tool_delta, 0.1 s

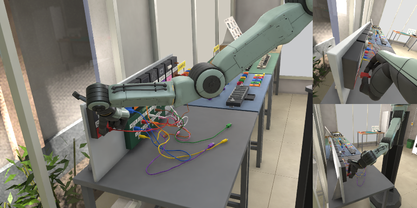R -220 488 999, -32 91 25, 55 -3 83, 3, tips 21 40 128, 24 70 131, 8 54 76, -13 52 67. Base. Camera 1550, -3 36 93, 100 8 0

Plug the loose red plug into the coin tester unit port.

R502500503500502500497t506529481i507472478m500500500r500500499 B500500500
